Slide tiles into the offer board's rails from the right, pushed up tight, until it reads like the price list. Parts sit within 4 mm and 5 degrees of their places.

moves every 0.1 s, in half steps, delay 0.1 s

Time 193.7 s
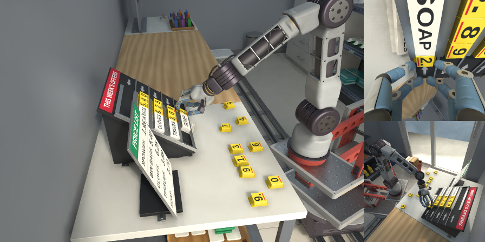C533 R498637490443571542420441490041t518473647i518530647m482513642r482488642e613546482

R588490478492506461500t500489500i500510499m500521503r500478503
R597504471489508448500t500490500i500509500m500517502r500483502
R598516466489508443500t500495500i500505500m500511501r500489501
R597526465487508441500
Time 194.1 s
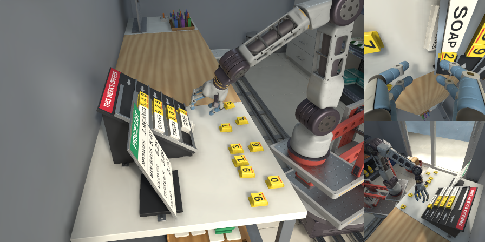C533 R517636485467586540406466496065t518460647i518541647m482536646r482464646e622545483

R593530467488508447500i500499500r500497500
R571532474492506461500
R546532484497504476500
R522522493
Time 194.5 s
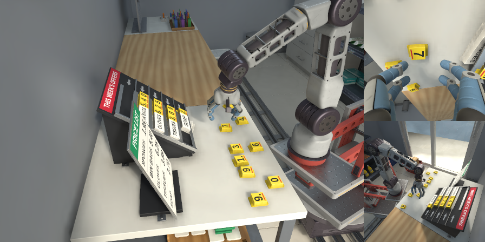C533 R534642479497594535400497502065t518459647i518541647m482540647r482460646e620545482

R507508498498502496500
hold
hold
R502516501501498498500t501502500i500498500m500498500r500502500
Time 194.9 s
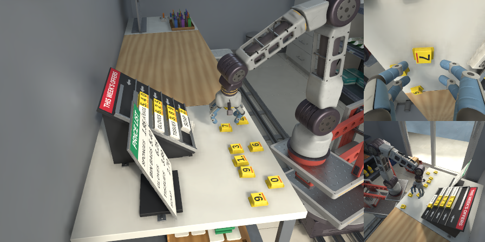C533 R536644479501594534400500503065t518459647i518540647m482540647r482460646e618546482

R502528501501496498500t501505500i500495500m500495500r500505500
R500528500t500508500i500492500m500491500r500509500
R500518500t500510500i500490500m500489500r500511500
Rt500511500i500488500m500488500r500512500
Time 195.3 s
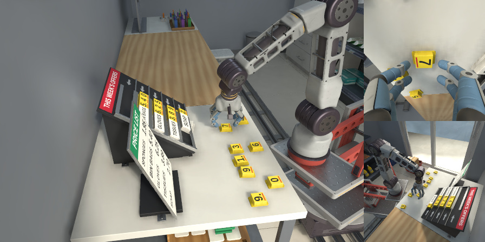C533 R536649479501594535400500501054t518466647i518535647m482534647r482466646e616546481

Rt500512500i500488500m500488500r500512500
Rt500511500i500488500m500489500r500511500
Rt500504499i500494498m500494498r500505499
Rt500506498i500488496m500491497r500508497
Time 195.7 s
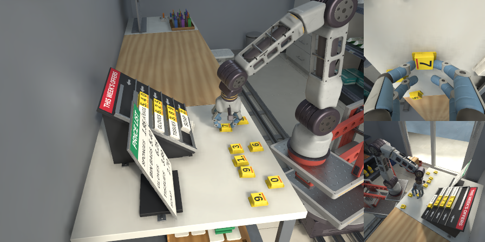C533 R537649479501594535400500501033t519477647i518525648m482520647r482479647e616546481

Rt500511496i500482493m500487495r500513495
Rm500489496r500511496
R500496500t500514495i500482494m500491496r500509497
R500490500m500495499
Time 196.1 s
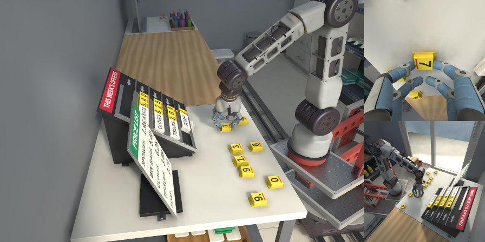C533 R537649479501594535400500501031t519476647i518523646m482508642r482491642e616546481

R496476502
R489464506499498504500
R469452521500496516500
R446448535499496528500
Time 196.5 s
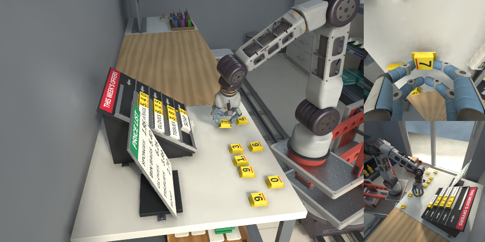C533 R535643480498594534400498500031t519477646i518523646m482506642r482492642e618546482

R429458545498494536500
R421472551499492541500
R416482554499492544500
R416488554497492546500
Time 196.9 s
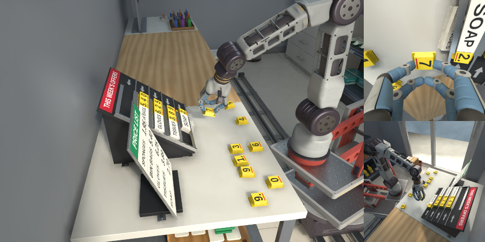C533 R519636489472591532404472496031t519477646i518523646m482506642r482492642e623545484

R414492553497492543500
R418498548500494537500
R434506536500496527500
R456512520500496516500
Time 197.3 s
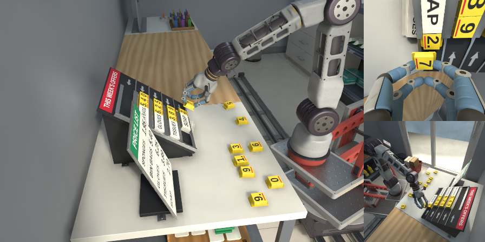C533 R501634500447580529415447493031t519477646i518523646m482506642r482492642e621545485

R478510507
R492506501500500503500
R498500499
hold
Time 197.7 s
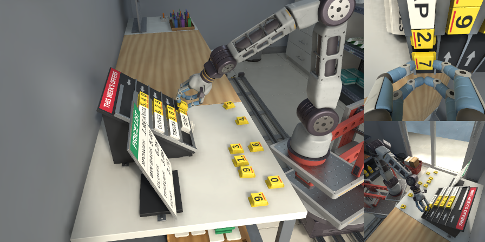C533 R496636501443577528418443492031t519477646i518523646m482506642r482492642e617546485

R500502500
R493510499
R486520498502498501500
R486520498
